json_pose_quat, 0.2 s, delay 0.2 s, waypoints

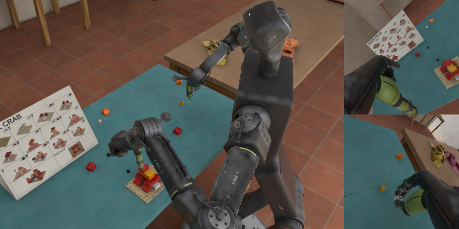R 331 -408 88, 0 -1 -100, 28 -96 1, 7, tips 15 34 124, 24 56 126, 6 57 125, -10 42 56, -22 42 51. L 401 287 335, 0 0 -100, -90 44 0, 72, tips 15 12 123, 15 -105 124, 6 -44 74, -10 -40 66, -22 -40 59. Base. Camera 105 981 1164, 17 -74 -65, -97 -25 4
{"right": {"position": [0.331, -0.408, 0.088], "rotation": [0.003, 0.990, 0.141, 0.000], "gripper": 0.007, "thumb": [0.015, 0.034, 0.124], "index": [0.024, 0.056, 0.126], "middle": [0.006, 0.057, 0.125], "ring": [-0.010, 0.042, 0.056], "little": [-0.022, 0.042, 0.051]}, "left": {"position": [0.401, 0.287, 0.335], "rotation": [0.002, 0.530, -0.848, 0.000], "gripper": 0.072, "thumb": [0.015, 0.012, 0.123], "index": [0.015, -0.105, 0.124], "middle": [0.006, -0.044, 0.074], "ring": [-0.010, -0.040, 0.066], "little": [-0.022, -0.040, 0.059]}, "base": [0.000, 0.000, 0.000]}

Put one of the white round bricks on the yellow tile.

{"right": {"position": [0.338, -0.289, 0.104], "rotation": [-0.001, 0.938, 0.347, -0.001], "gripper": 0.000, "thumb": [0.017, 0.051, 0.119], "index": [0.022, 0.048, 0.123], "middle": [0.006, 0.050, 0.122], "little": [-0.021, 0.041, 0.052]}, "left": {"gripper": 0.071, "little": [-0.021, -0.040, 0.059]}}
